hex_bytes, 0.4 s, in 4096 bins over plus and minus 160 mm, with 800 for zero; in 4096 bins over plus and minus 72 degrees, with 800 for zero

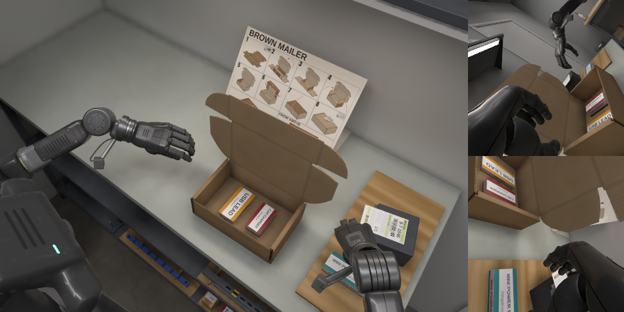R 281 845 371, 32 94 11, -23 -3 97, 70, tips 15 4 125, 21 89 126, 4 89 126, -13 90 122, -27 87 110. L -130 794 611, 62 77 12, -74 54 40, 32, tips 15 -23 124, 21 -70 126, 4 -71 125, -13 -71 121, -27 -73 110. Base. Camera 1832, 1 79 61, 100 -1 0

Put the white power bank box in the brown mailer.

77E78C90195C7D5BC04558008008008008008008008008008008008008008008008037FE7FD800800800ABB800800800800800800800800800800800800800800800800800800
